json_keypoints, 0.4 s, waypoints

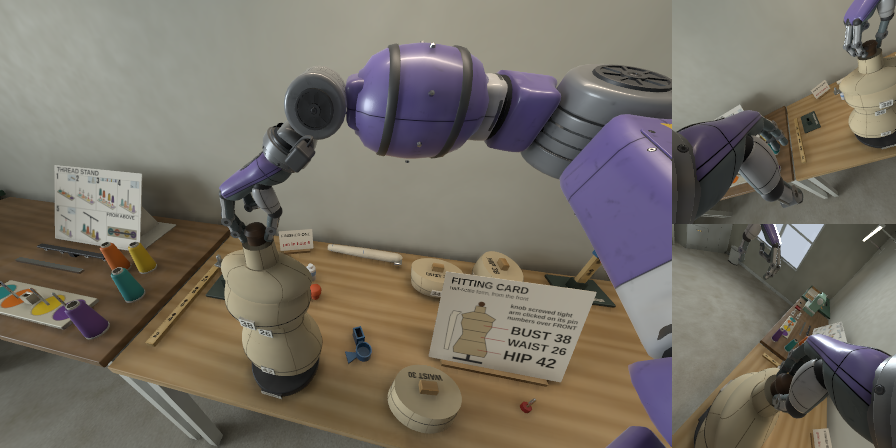R 481 -33 408, 1 1 -100, 51 86 1, 22, tips 14 29 123, 23 66 125, 6 67 124, -10 42 57. L 430 303 441, 0 0 -100, -94 34 0, 66, tips 15 -6 125, 24 -87 125, 6 -88 125, -10 -40 66. Base. Camera 144 -34 645, 76 -31 -57, -38 -93 0
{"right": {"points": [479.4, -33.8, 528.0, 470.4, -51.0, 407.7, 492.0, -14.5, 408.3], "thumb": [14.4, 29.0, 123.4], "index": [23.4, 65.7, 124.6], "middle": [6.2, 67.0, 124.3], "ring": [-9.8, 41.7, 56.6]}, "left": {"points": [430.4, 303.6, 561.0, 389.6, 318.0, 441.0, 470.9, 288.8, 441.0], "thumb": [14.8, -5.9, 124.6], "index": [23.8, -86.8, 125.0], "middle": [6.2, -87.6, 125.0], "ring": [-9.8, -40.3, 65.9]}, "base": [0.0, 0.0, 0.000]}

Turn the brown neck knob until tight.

{"right": {"points": [478.6, -31.6, 527.9, 468.2, -35.2, 407.6, 494.7, -28.4, 408.2], "thumb": [18.3, 57.4, 112.1], "index": [21.6, 51.4, 120.4], "middle": [5.3, 53.0, 119.0], "ring": [-9.8, 42.7, 55.6]}, "left": {"points": [430.8, 303.9, 561.9, 390.2, 318.1, 441.8, 472.0, 289.2, 442.0], "thumb": [14.9, -5.8, 124.6], "index": [23.7, -86.6, 125.0], "middle": [6.1, -87.5, 125.0], "ring": [-9.8, -40.4, 65.6]}, "base": [0.0, 0.1, 0.000]}
